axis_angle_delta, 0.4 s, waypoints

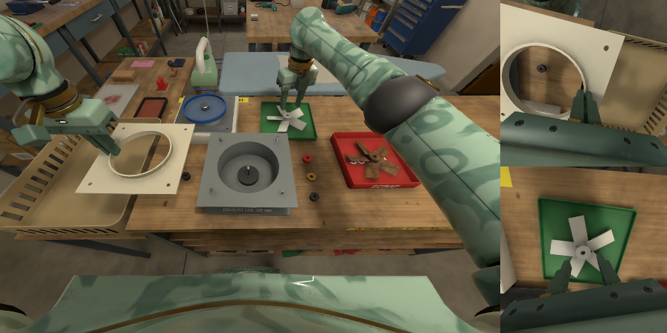R 662 -141 78, 0 0 -100, 30 -95 0, 48. L 404 324 143, 1 0 -100, 1 100 0, 3. Base. Camera 158 0 447, 55 0 -84, 0 -100 0

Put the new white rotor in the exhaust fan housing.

right position: 0.1 0.1 -4.1
left position: 0.0 0.0 0.0; rotation: -1.00 0.05 0.00 0.1; gripper: 0.0
base: 0.0 0.0 0.0
